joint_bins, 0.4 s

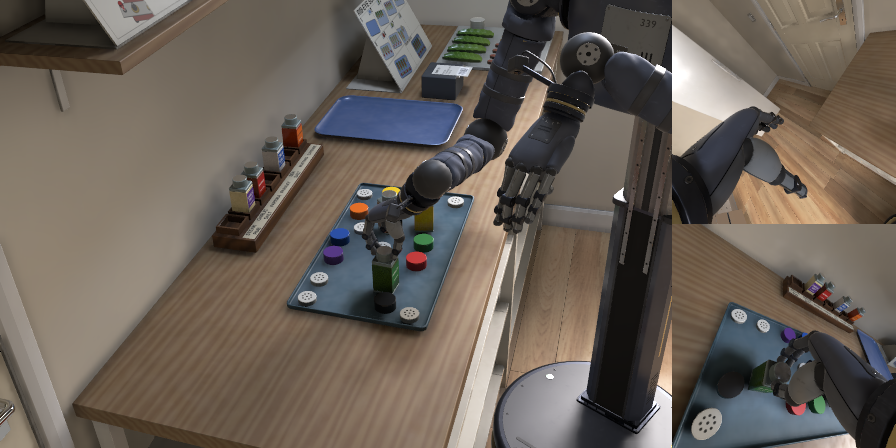R joints 13 10 -17 96 -24 -109 90, 482 -289 963, 0 0 -100, 12 -99 0, 28, tips 16 26 124, 23 69 125, 6 69 125, -10 41 60, -21 40 54. L joints 76 29 -63 107 48 -98 64, 565 84 1265, 0 0 -100, -100 0 0, 96, tips 15 12 123, 21 -106 124, 4 -106 125, -13 -107 122, -28 -104 102. Torso joints 907. Base. Camera 1422 618 1882, -56 -63 -54, -71 70 -7

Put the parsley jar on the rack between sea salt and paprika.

135 129 129 145 126 108 115 35 128 129 127 128 128 128 128 128 128 128 129 127 128 129 127 128 128 128 128 128 128 128 255 128 128 128 128 128 128 128 128 128 128 128 128 128 128 128 128 128 128 128
